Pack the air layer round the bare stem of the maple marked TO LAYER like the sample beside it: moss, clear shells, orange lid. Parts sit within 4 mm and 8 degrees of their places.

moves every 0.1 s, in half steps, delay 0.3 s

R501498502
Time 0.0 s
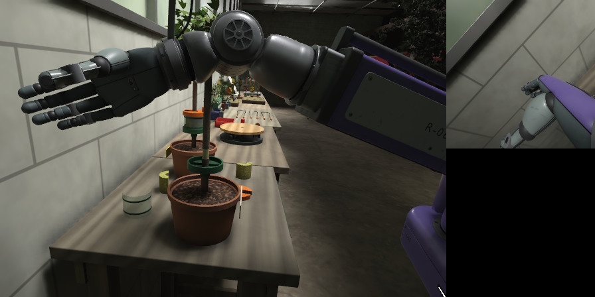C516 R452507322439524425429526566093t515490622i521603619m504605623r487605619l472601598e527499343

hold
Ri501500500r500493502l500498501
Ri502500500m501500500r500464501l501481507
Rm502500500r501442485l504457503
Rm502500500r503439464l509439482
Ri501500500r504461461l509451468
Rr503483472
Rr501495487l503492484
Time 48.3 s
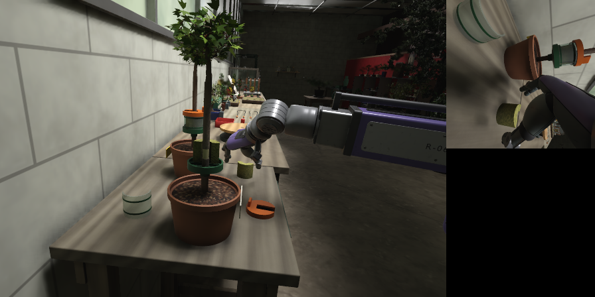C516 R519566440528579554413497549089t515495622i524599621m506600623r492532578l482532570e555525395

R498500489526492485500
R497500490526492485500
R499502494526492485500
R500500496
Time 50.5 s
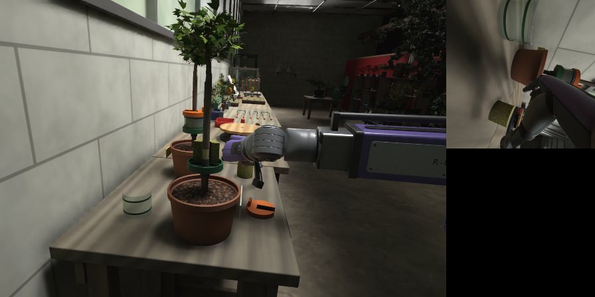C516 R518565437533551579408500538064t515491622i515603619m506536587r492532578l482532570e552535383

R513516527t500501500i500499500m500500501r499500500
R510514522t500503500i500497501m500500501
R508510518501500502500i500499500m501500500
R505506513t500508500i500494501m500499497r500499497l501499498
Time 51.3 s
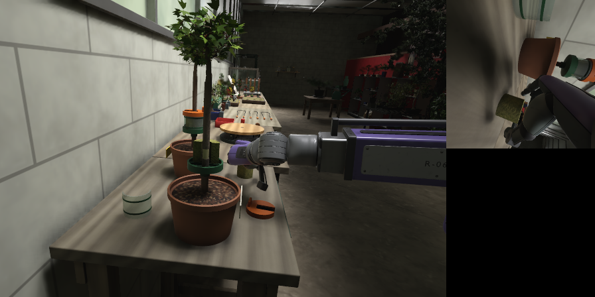C516 R522571446532552579407499538045t515504622i515591622m506536586r491531578l482532570e556540390

Rt500505500i500496501m500500499r500499498l500500499
Rt500497500i500503500m499500501r500500501l500501501
Rt500499500i500498500r501500500
Rt500502500i500496501r500501500
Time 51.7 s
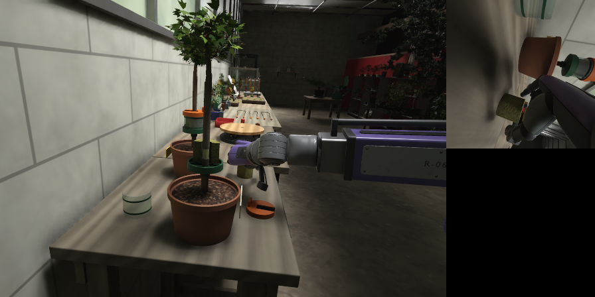C516 R522571446532552579407499538040t515507622i515588622m507536586r491531578l482532570e556540390

Ri500496501
Rt500504500i500494501r499500500
Ri500494500
hold
Rt500501500
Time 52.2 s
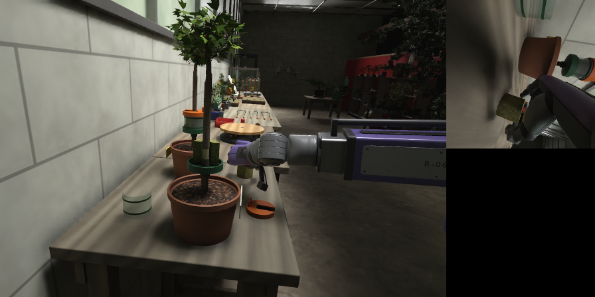C516 R522571446532552579407499538037t515508622i515585623m506536587r492532578l482533570e556540390

Rt500502500i499496500
Rt500503500i499494500
Rt500505500
Rt500505500i500495500
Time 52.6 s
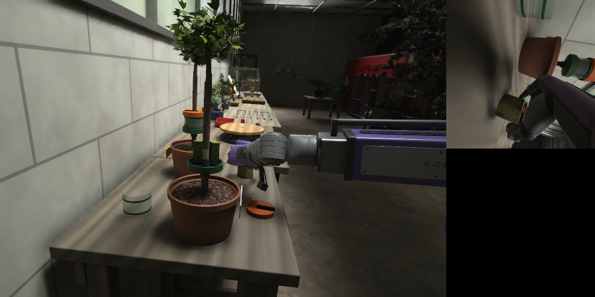C516 R522571446532552579407499538032t515511622i516579623m506536587r491532579l482533570e556540390

Rt500502500i500497500
Rt500504499i500495500m500500499r500500498l501500500
Rt501508498i501490499m501499497r501499496l501499497
Rt501512498i502487498m501498496l502499496
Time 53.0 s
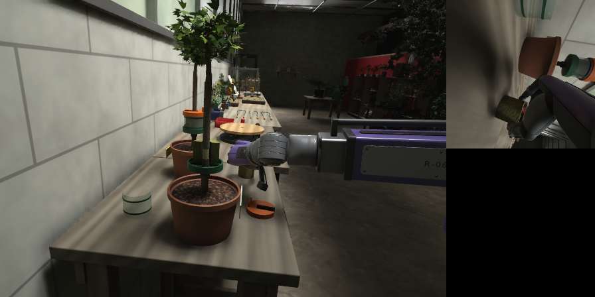C516 R522571446532552579407499538026t515514622i515575623m506536587r491532579l482533570e556540390

Rm500498496r500499496
Rt500507499i500494499m500498496r500499496l502499496
Rt499500500i499501500m500498496r500499496l501499496
Rt499497502i498508502m500503505r500501504l499501505
Rt499500502i499506502
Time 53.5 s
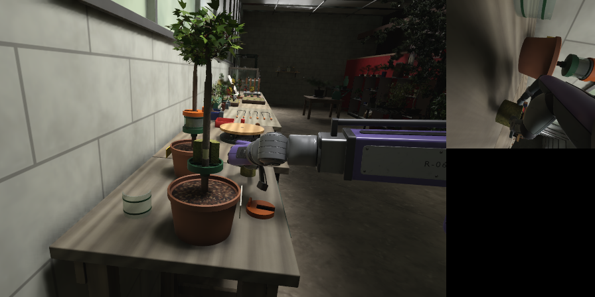C516 R522571446532552579407499538009t516524621i517563622m507534583r492531575l483532567e556540390

Rt500503501i500503501
Rt500506500i501496500m500501502
Rt500507500i501495499
Ri500495499
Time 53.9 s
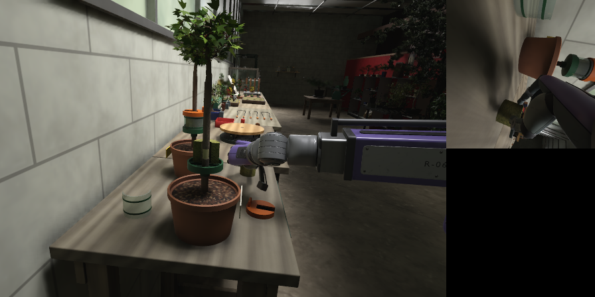C516 R522571446532552579407499538013t515523622i515568623m506535585r492531577l482532568e556540390

Rt500505500
Rt500495500i499507501
R502498503t500490500i499511501
Rt500487500i499513501
